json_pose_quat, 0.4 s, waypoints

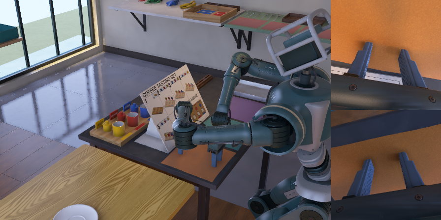R 313 104 16, 1 -1 -100, -1 100 -1, 42. L 483 100 17, 0 1 -100, -1 100 1, 43. Base. Camera -244 1395 1007, 47 -74 -47, -84 -54 0
{"right": {"position": [0.313, 0.104, 0.016], "rotation": [0.005, -0.006, 1.000, -0.004], "gripper": 0.042}, "left": {"position": [0.483, 0.100, 0.017], "rotation": [0.001, 0.005, -1.000, -0.004], "gripper": 0.043}, "base": [0.000, 0.000, 0.000]}

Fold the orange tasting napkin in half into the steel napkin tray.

{"right": {"position": [0.313, 0.105, 0.009]}, "left": {"position": [0.484, 0.100, 0.010], "rotation": [0.002, 0.007, -1.000, -0.003]}}
